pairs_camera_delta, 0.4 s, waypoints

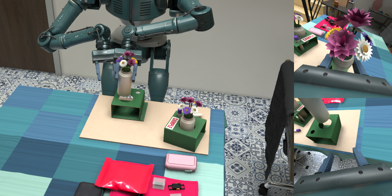R -174 -92 1616, 13 98 -14, -98 11 -18, 60. L -85 -79 1440, -8 89 -44, -99 -10 -2, 54. Camera 962, 3 -81 -59

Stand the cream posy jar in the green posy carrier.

R: position x=+0 y=+0 z=+0 | L: position x=+0 y=+7 z=+7 rotation rx=-2.0 ry=+9.1 rz=+1.9 grip=-10
